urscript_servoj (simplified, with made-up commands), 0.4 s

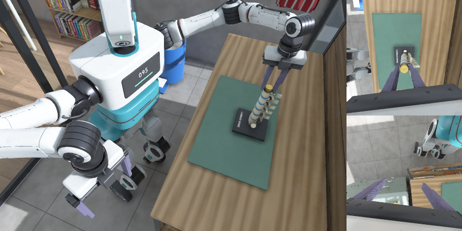R joints -9 118 34 108 -56 102 -148, 347 -371 280, 0 0 -100, 0 100 0, 128. L joints 118 38 -99 66 107 -106 -38, 539 293 267, 0 0 -100, 92 40 0, 36. Torso joints 354. Base. Camera 600 -444 889, -35 50 -79, 80 60 2
right: servoj([-0.1540, 2.0548, 0.5870, 1.8796, -0.9786, 1.7728, -2.5891])
right: rq_move(0)
left: servoj([2.0601, 0.6592, -1.7330, 1.1560, 1.8674, -1.8527, -0.6557])
left: rq_move(183)
set_torso([0.354])
set_base([0.000, 0.000, 0.0000])

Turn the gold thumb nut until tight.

right: servoj([-0.1551, 2.0535, 0.5860, 1.8815, -0.9802, 1.7708, -2.5884])
left: servoj([2.0896, 0.6499, -1.7968, 1.1461, 1.9109, -1.8279, 0.2883])
set_torso([0.355])
set_base([0.000, 0.000, -0.0002])
